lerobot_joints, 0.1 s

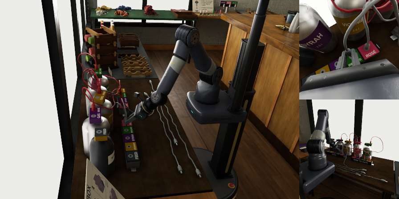R joints -30 50 98 -95 30 131, 571 164 108, 68 -18 -71, -26 -97 0, 16. Torso joints 513. Base. Camera 698 1295 891, -18 -85 -49, -98 17 6
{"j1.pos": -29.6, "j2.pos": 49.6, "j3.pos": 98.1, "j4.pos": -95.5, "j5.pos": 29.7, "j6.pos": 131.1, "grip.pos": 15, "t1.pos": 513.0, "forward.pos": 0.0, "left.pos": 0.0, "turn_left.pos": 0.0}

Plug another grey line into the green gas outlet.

{"j1.pos": -29.7, "j2.pos": 52.2, "j3.pos": 97.5, "j4.pos": -98.8, "j5.pos": 30.0, "j6.pos": 135.1, "grip.pos": 0, "t1.pos": 513.1, "forward.pos": -0.1, "left.pos": 0.1, "turn_left.pos": 0.0}
